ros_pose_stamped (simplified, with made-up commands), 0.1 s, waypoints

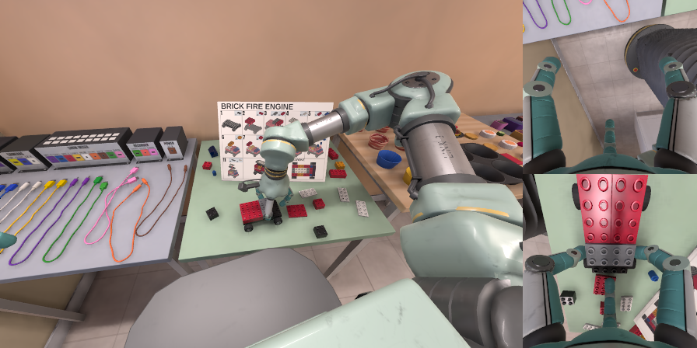R 405 -156 51, 0 4 -100, 85 -53 -2, 67, tips 0 -43 145, 37 23 145, -32 19 145. L 299 368 290, 0 0 -100, 17 -98 0, 142, tips 0 82 147, 71 -41 147, -71 -41 147. Base. Head -18 45. Camera 102 -24 527, 67 -22 -71, -31 -95 0
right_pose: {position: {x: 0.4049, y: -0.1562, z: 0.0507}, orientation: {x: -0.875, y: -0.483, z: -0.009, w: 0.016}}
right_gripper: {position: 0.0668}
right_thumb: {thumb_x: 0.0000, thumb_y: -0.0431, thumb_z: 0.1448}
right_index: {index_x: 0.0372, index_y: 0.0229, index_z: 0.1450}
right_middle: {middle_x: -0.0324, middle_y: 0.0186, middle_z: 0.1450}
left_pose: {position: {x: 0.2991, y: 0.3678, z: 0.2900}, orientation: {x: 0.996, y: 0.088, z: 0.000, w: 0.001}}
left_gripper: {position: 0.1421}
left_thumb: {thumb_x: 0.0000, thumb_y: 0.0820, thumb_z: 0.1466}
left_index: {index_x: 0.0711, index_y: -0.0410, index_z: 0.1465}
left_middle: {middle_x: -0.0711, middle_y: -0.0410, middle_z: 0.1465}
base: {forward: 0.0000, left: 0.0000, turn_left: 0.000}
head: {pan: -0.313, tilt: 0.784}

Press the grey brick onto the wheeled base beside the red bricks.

right_pose: {position: {x: 0.4049, y: -0.1562, z: 0.0514}, orientation: {x: -0.875, y: -0.483, z: -0.009, w: 0.016}}
right_gripper: {position: 0.0725}
right_thumb: {thumb_x: 0.0000, thumb_y: -0.0464, thumb_z: 0.1469}
right_index: {index_x: 0.0404, index_y: 0.0243, index_z: 0.1472}
right_middle: {middle_x: -0.0354, middle_y: 0.0206, middle_z: 0.1470}
left_pose: {position: {x: 0.2993, y: 0.3678, z: 0.2896}, orientation: {x: 0.997, y: 0.083, z: 0.001, w: 0.001}}
base: {forward: -0.0001, left: 0.0001, turn_left: 0.000}
head: {pan: -0.297, tilt: 0.785}
